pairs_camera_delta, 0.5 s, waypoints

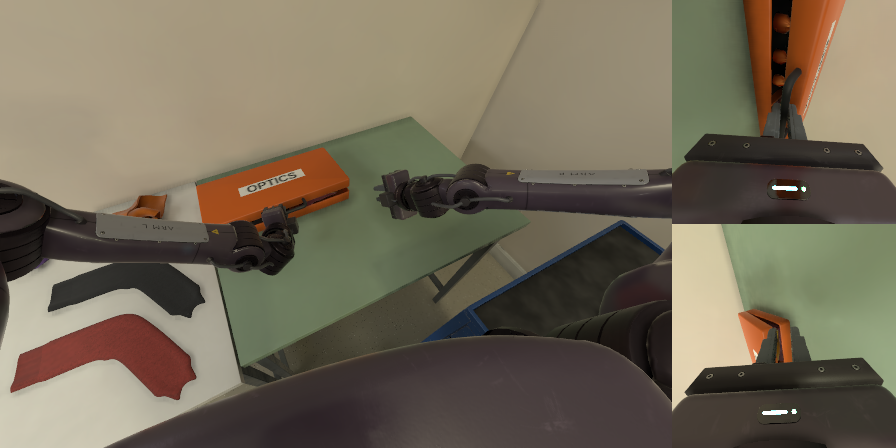R 121 -84 707, -33 -15 93, 29 92 25, 20. L -147 -30 713, -9 -44 89, -22 -86 -45, 10. Base. Head -16 54. Camera 640, 0 -58 -82

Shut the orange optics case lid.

R: position x=+0 y=+0 z=+0 rotation rx=+0.2 ry=+0.0 rz=+0.0 | L: position x=+2 y=+9 z=+10 rotation rx=-0.4 ry=-0.1 rz=+0.1 grip=-2 | head pan=-0.1 tilt=+0.0
